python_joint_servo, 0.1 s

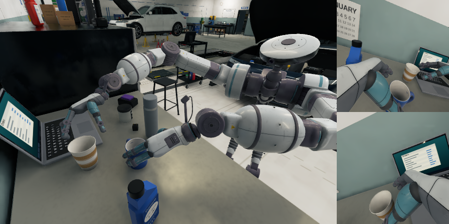R joints -16 124 30 69 -38 20 -141, 955 -578 124, 51 61 -61, 77 -64 0, 113, tips 21 -9 153, 30 125 155, 5 124 154. L joints 129 7 -91 71 75 -35 89, 884 -344 111, -4 -77 -64, -100 8 -3, 114, tips 21 9 153, 30 -125 155, 6 -125 155. Torso joints 382. Camera 1185 -49 514, -72 -45 -53, -54 84 2
right.servo_j([-0.284, 2.160, 0.531, 1.199, -0.661, 0.348, -2.466])
right.gripper.move(0.113)
right.move_thumb(0.021, -0.009, 0.153)
right.move_index(0.030, 0.125, 0.155)
right.move_middle(0.005, 0.124, 0.154)
left.servo_j([2.259, 0.114, -1.592, 1.236, 1.309, -0.616, 1.546])
left.gripper.move(0.114)
left.move_thumb(0.021, 0.009, 0.153)
left.move_index(0.030, -0.125, 0.155)
left.move_middle(0.006, -0.125, 0.155)
torso.move(0.382)

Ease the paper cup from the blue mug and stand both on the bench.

right.servo_j([-0.230, 2.134, 0.509, 1.214, -0.677, 0.385, -2.467])
left.servo_j([2.274, 0.145, -1.576, 1.250, 1.356, -0.636, 1.500])
left.move_thumb(0.022, 0.008, 0.153)
left.move_index(0.030, -0.124, 0.155)
torso.move(0.383)
